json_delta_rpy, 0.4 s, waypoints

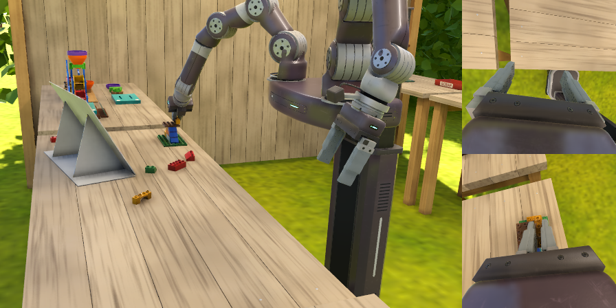R 339 -642 100, 0 -72 -69, -100 1 0, 14. L 262 495 244, 37 -13 -92, -10 -99 10, 94. Base. Camera 753 1294 543, -31 -91 -29, -95 31 3

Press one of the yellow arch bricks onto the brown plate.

{"right": {"position": {"x": 0.2, "y": 0.8, "z": -1.4}, "rotation": {"roll": 0.2, "pitch": 0.1, "yaw": 0.2}, "grip": 0.00}, "left": {"position": {"x": 0.4, "y": -0.4, "z": 0.0}, "rotation": {"roll": -0.1, "pitch": 0.0, "yaw": 0.0}}, "base": {"forward": -0.1, "left": 0.1, "turn_left": 0.0}}
